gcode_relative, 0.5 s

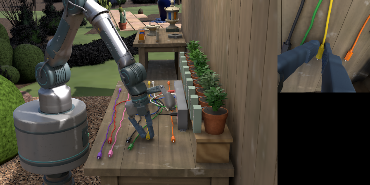R 466 -332 21, 23 -2 -97, 97 -6 23, 12. Base. Camera 425 -1588 610, 0 95 -31, 100 -1 -3

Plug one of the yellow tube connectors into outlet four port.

G91 G1 X-2.9 Y25.9 Z42.6 A0.0 B0.0 C20.8 S0.0
